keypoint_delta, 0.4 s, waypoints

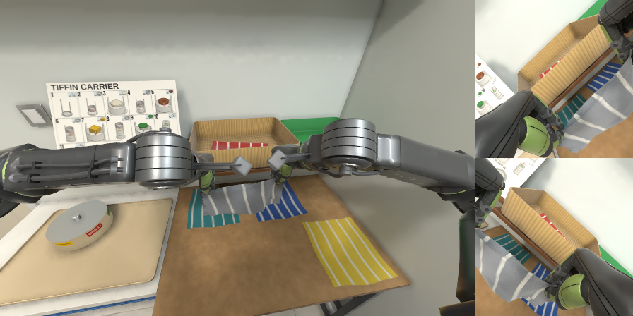R 109 294 329, -5 99 15, -29 -16 94, 0, tips 16 38 125, 25 49 125, 3 46 125, -10 43 56, -22 42 51. L -78 300 302, 0 99 15, -3 15 -99, 0, tips 16 -34 124, 24 -46 124, 4 -42 123, -10 -43 56, -22 -41 51. Base. Head -9 34. Camera 1460, 0 57 82, 100 0 0

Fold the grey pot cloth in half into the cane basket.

R503465496497498514497495514t501520492i496490496m502493496r500500500l501499501 L498464494502499518501496518t501485495i496509497m502505497r500500500l501501501 B500500500
